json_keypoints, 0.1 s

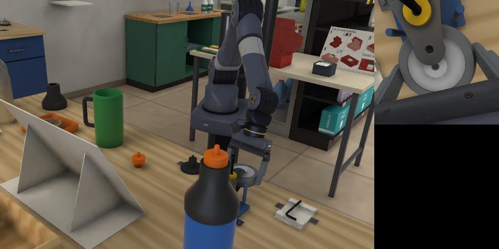R 600 180 872, 29 -12 -95, -39 -92 0, 99. Base. Camera 1564 264 1438, -88 -24 -40, -28 96 5
{"arm": {"points": [565.4, 195.0, 986.2, 623.0, 235.5, 872.1, 576.9, 125.4, 872.2]}, "base": [0.0, 0.0, 0.000]}

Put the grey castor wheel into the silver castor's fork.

{"arm": {"points": [580.3, 188.8, 986.2, 636.1, 224.8, 872.2, 593.7, 123.8, 872.2]}, "base": [-0.1, -0.2, 0.000]}
